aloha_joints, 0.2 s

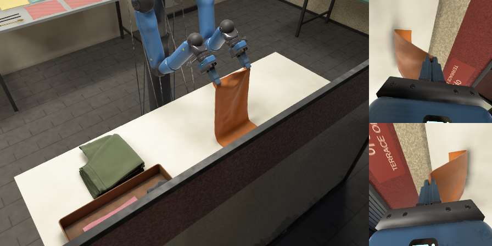R joints -14 6 137 -14 -96 -79, 535 -157 346, 75 -6 -66, -66 5 -75, 3. L joints -26 12 129 -16 -95 -76, 550 53 346, 74 -6 -67, 67 -5 74, 6. Torso joints 757. Base. Camera 1312 -1109 1246, -52 50 -69, 69 72 0
[-0.455, 0.203, 2.254, -0.276, -1.651, -1.330, 0.06, -0.249, 0.103, 2.386, -0.250, -1.667, -1.373, 0.03, 0.757, 0.000, 0.000, 0.000]

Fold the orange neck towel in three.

[-0.488, 0.121, 2.309, -0.279, -1.717, -1.303, 0.08, -0.280, 0.013, 2.437, -0.252, -1.717, -1.342, 0.00, 0.757, 0.000, 0.000, 0.000]
